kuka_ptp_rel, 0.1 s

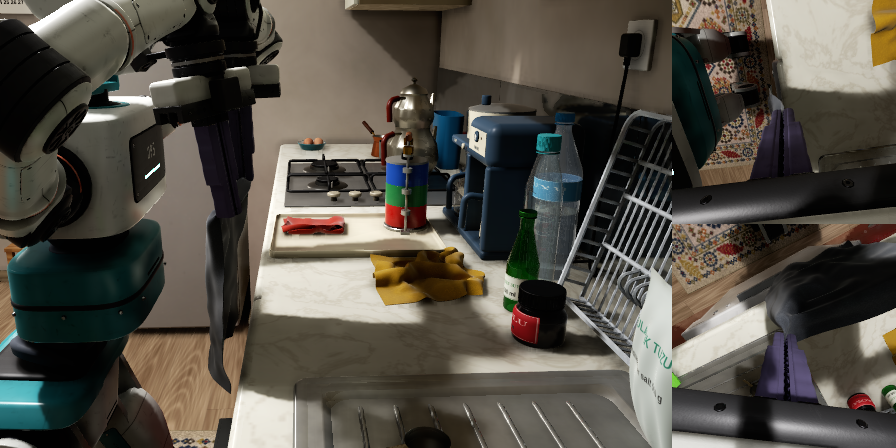R joints 140 56 -91 126 -51 102 -71, 292 -210 239, 15 0 -99, 56 82 9, 2. L joints 126 13 -80 103 126 -98 5, 295 -4 238, 4 -1 -100, 100 0 4, 2. Torso joints 335. Base. Camera 389 -973 446, 5 96 -29, 100 -5 0

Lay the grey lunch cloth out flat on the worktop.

R: PTP_REL {A1 0.15, A2 -0.42, A3 -1.59, A4 -0.51, A5 -0.93, A6 -0.96, A7 -0.85}
R: GRIP(0.0)
L: PTP_REL {A1 -0.48, A2 -0.03, A3 -0.59, A4 -0.82, A5 -1.04, A6 -0.03, A7 -1.06}
L: GRIP(0.0)
